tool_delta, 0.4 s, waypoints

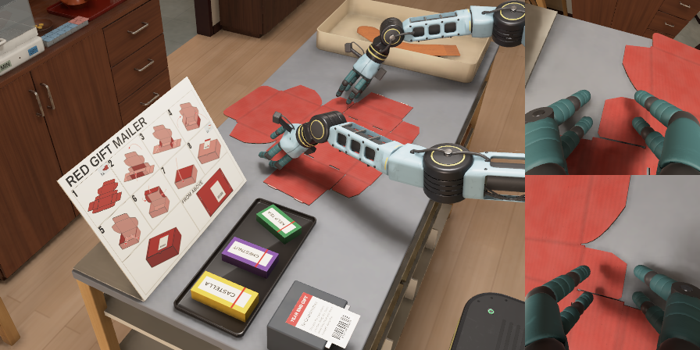R 247 893 1441, -47 88 -1, 46 25 85, 50, tips 19 -33 131, 19 33 131, -19 33 131, -19 -33 131. L 19 888 1164, -55 67 50, 46 -26 85, 50, tips 19 33 131, 19 -33 131, -19 -33 131, -19 33 131. Base. Camera 1764, -1 64 77, 100 1 0

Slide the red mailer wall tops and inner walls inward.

R491487502501500500501t500500500i500500500m500501501r500500500 L488508493500499500499t500500500i500500500m500499500r500500500 B500500500
